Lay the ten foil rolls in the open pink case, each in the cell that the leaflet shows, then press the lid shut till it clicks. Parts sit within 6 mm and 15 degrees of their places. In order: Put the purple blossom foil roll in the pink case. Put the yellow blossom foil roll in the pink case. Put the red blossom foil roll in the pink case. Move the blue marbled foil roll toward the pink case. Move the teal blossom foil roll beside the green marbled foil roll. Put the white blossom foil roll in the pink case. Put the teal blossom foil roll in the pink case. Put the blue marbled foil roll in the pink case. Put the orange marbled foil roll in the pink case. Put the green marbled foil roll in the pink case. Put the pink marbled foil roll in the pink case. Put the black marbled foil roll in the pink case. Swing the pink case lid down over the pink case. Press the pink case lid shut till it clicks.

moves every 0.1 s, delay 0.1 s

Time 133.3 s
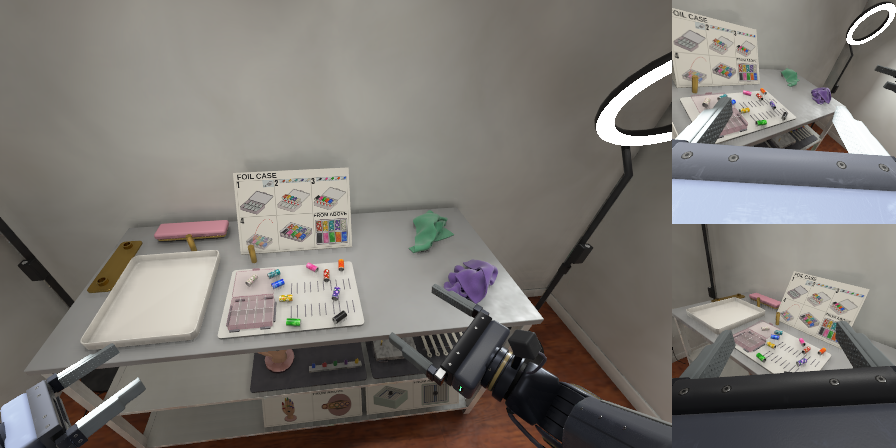C537 R530605322433507574572481567110e548536240 L416612304562507578577476441110e410541231

hold
B503503499
B509511496
R499500501 L499500501 B517520491
L497501501 B526530487
B533537485
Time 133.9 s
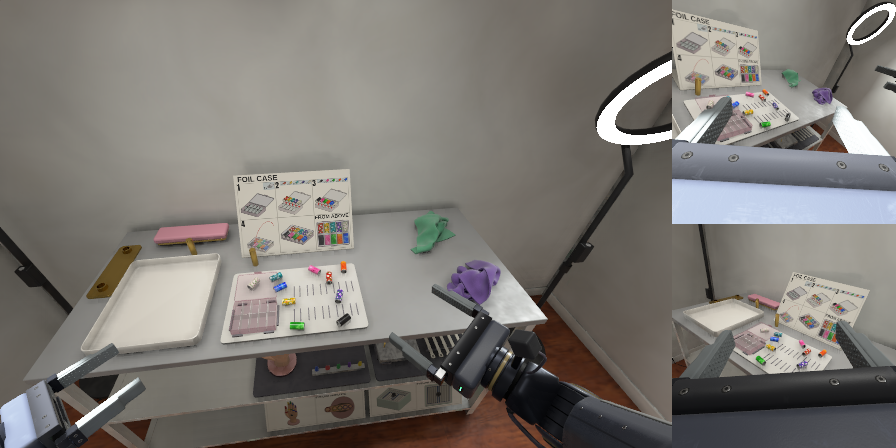C537 R530605322433507574572481567110e549536240 L416611304562507578577476441110e411541231

B537542483
B540545481
B541546480
B539544482
B534539484
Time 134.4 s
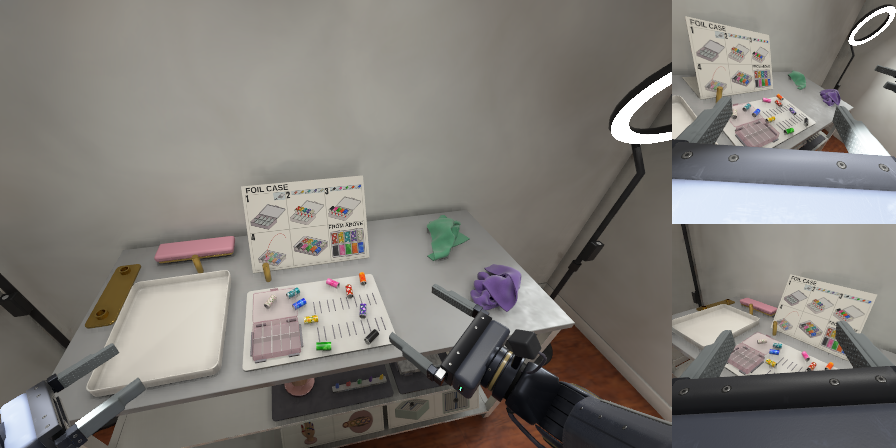C537 R531605322433507574572481567110e551536239 L416612304562507578577475441110e413541229

B528532486
B520524490
B512514494
hold
hold
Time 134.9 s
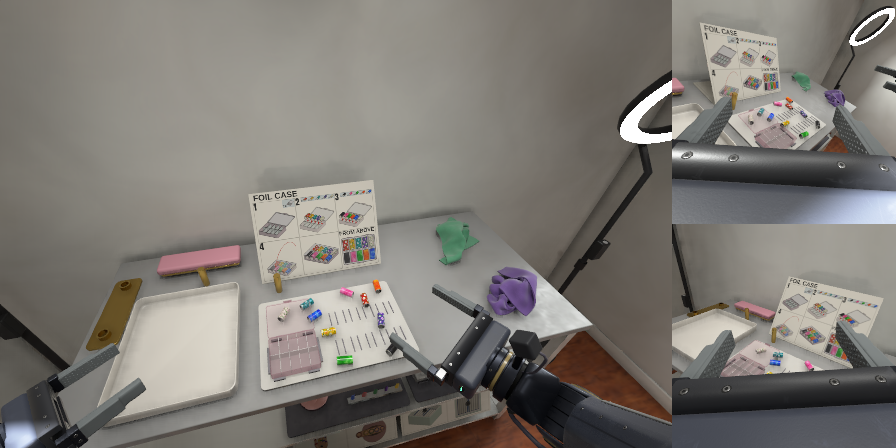C537 R531605322433507574572481566110e549536239 L417612304563507578577475440110e411541231

hold
hold
hold
hold
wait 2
R501502502499500499500
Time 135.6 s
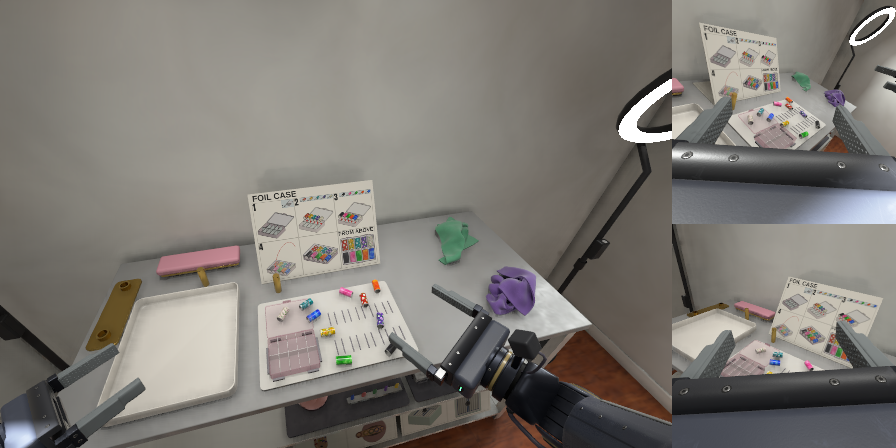C537 R530605322433507574572481567110e548536240 L416612304562507578577476441110e410541232

R501507505497500498500
R501512510495500497500
R502517514494500495500
R502521518492500493500e511499516
R501524521490500491500e511500519
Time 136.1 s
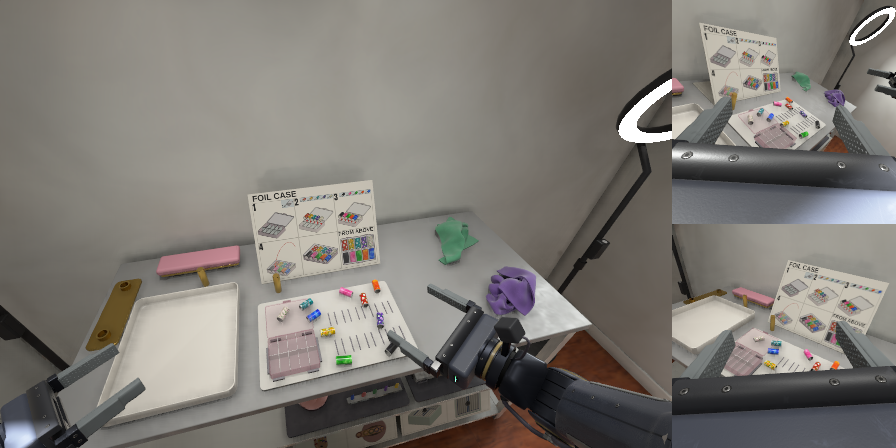C537 R531611327434517573571482568110e552536244 L416612304562507578577476441110e410541232

R500528525490501490500e516500521
R498529527490501490500e521502524
R496529528489501490500e522504526
R493527528490501490500e522506527
R489524529491501491500
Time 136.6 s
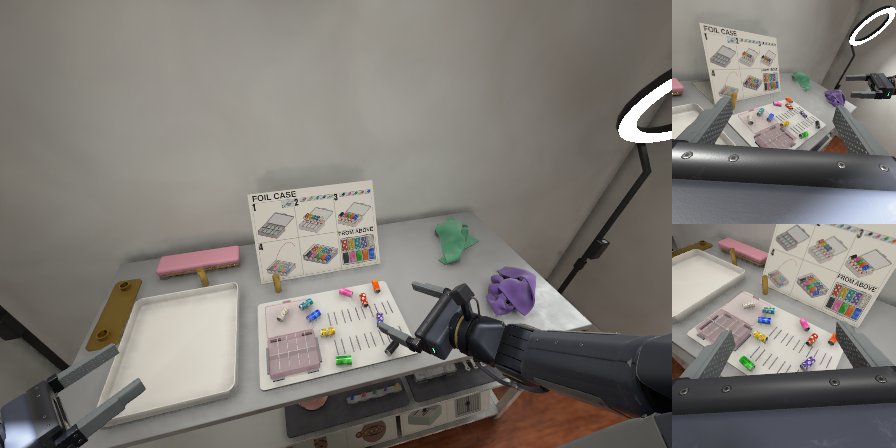C537 R530627342440543568568483571110e562537256 L416612304562507578577476441110e410541231

R485520528492501492500
R480516527492502493500e525513529
R478511524492503494500e525516529
R477506521493503496500e524517528
R476500516493502497500e522519525
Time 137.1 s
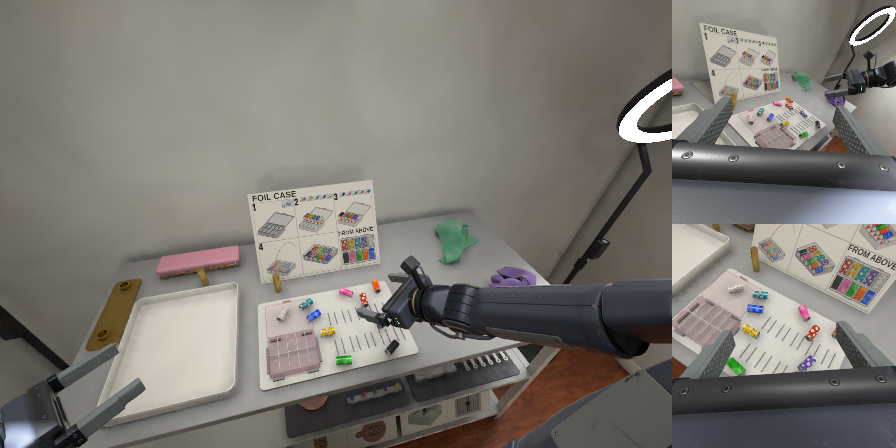C537 R520636357448560561568486572110e576544272 L416612304562507578577476441110e410541231

R476496513493503498500e521520524
R479491511494504500500e519520522
R480491504494502501500e517519520
R483488503494502501500e515518518
R487488501495502501500e512516514
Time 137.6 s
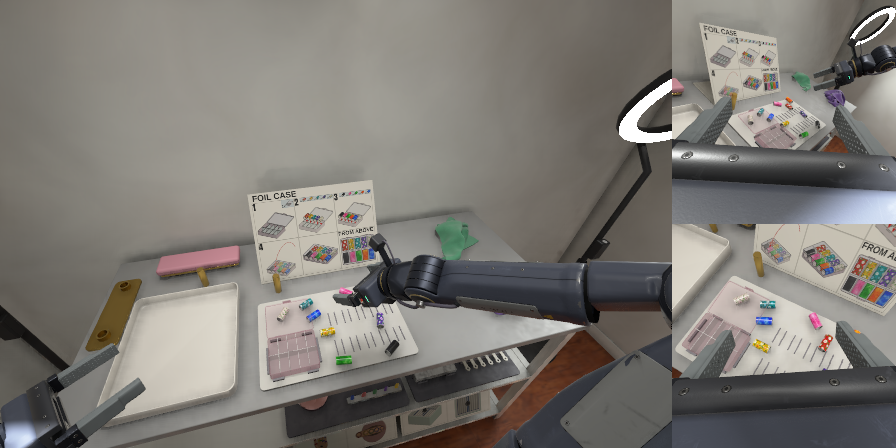C537 R508633363452568556572494569110e588554285 L416612304562507578577476441110e410541231

R490489500496502501500e510514511
R493491499497501501500e507511508
R495493498498500501500e505508506
R498496498499500500500e503504503
hold
